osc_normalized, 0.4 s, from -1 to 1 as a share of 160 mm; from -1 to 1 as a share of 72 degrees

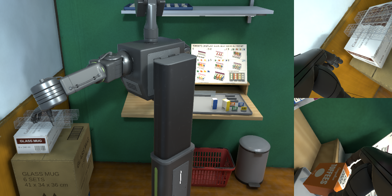R 369 -595 139, -21 -52 -83, 60 -74 31, 36, tips 13 6 104, 12 71 105, 5 38 53, -9 36 47, -18 35 43. L 342 431 181, 0 0 -100, -90 -43 0, 81, tips 13 10 103, 18 -89 104, 3 -90 105, -11 -90 102, -24 -88 86. Base. Camera -844 798 802, 69 -60 -40, -65 -76 0

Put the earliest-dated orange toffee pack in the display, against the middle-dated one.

[0.370, 0.313, 0.045, 0.012, 0.029, 0.430, 0.48, 0.000, 0.000, 0.000, 0.000, 0.000, 0.000, 0.000, 0.000, 0.000, 0.000, 0.000, 0.000, 0.000, 0.000, 0.000, -0.001, -0.002, 0.001, 0.000, 0.000, 0.000, -1.00, 0.000, 0.000, 0.000, 0.000, 0.000, 0.000, 0.000, 0.000, 0.000, 0.000, 0.000, 0.000, 0.000, 0.000, 0.000, 0.000, 0.000, 0.000]
